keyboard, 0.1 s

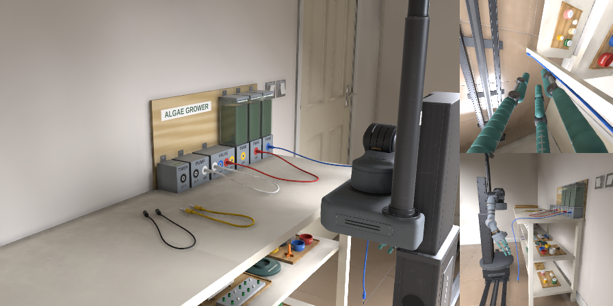R 638 853 1841, -32 90 30, -92 -22 -33, 32. Base. Camera 1414, 0 24 97, 100 1 0

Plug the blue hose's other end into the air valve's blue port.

> f9
